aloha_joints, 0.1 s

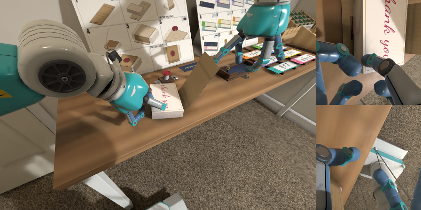R joints 93 84 -115 130 82 -62 -98, 326 -364 121, -3 -9 -100, -94 34 0, 27, tips 0 -22 120, 91 0 113, 0 18 119, -92 0 112. L joints 50 14 -69 96 -140 56 29, 373 -121 45, 20 -61 -77, 46 -63 62, 3, tips 0 -3 122, 19 0 91, 0 -20 91, -19 0 91. Torso joints 444. Base. Head -25 45. Camera 149 -35 279, 63 -30 -71, -43 -90 0
[0.865, 0.242, -1.210, 1.683, -2.440, 0.976, 0.500, 0.03, 0.000, -0.003, 0.122, 0.019, 0.000, 0.091, 0.000, -0.020, 0.091, -0.019, 0.000, 0.091, 1.628, 1.467, -2.008, 2.269, 1.439, -1.078, -1.705, 0.22, 0.000, -0.022, 0.120, 0.091, 0.000, 0.113, 0.000, 0.018, 0.119, -0.092, 0.000, 0.112, 0.444, 0.000, 0.000, 0.000, -0.444, 0.791]

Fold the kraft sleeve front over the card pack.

[0.855, 0.337, -1.096, 1.674, -2.185, 0.997, 0.504, 0.04, 0.000, -0.001, 0.122, 0.019, 0.000, 0.091, 0.000, -0.020, 0.092, -0.019, 0.000, 0.091, 1.622, 1.366, -1.940, 2.249, 1.479, -1.031, -1.629, 0.36, 0.000, -0.030, 0.123, 0.096, 0.000, 0.108, 0.000, 0.029, 0.123, -0.096, 0.000, 0.109, 0.444, 0.000, 0.000, 0.000, -0.445, 0.790]
